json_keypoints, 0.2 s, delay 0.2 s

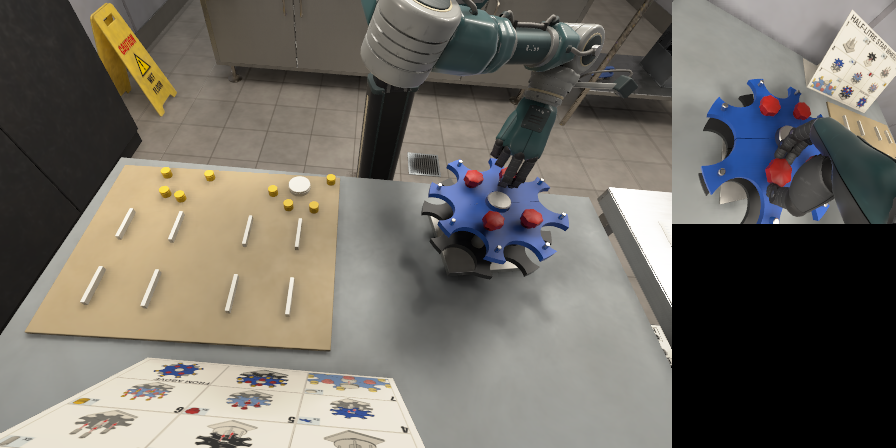R 415 77 156, -6 5 -100, 78 -62 -8, 30, tips 15 22 124, 24 67 125, 6 67 125, -10 42 56, -22 42 51. Base. Camera 808 -357 611, -58 13 -81, 17 98 4
{"arm": {"points": [422.7, 70.5, 275.4, 395.9, 92.3, 157.8, 435.0, 61.5, 153.8], "thumb": [15.2, 22.0, 124.3], "index": [24.1, 66.6, 124.9], "middle": [6.4, 67.2, 125.1], "ring": [-9.7, 42.5, 55.9], "little": [-21.7, 41.8, 50.5]}, "base": [0.0, 0.0, 0.000]}

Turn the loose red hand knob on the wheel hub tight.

{"arm": {"points": [426.1, 79.1, 275.0, 387.5, 72.0, 157.8, 445.4, 82.3, 153.0], "thumb": [14.0, 18.4, 124.3], "index": [24.1, 71.7, 125.0], "middle": [6.4, 72.5, 125.1], "ring": [-9.8, 42.1, 56.9], "little": [-21.4, 41.8, 50.5]}, "base": [-0.2, -0.1, 0.000]}
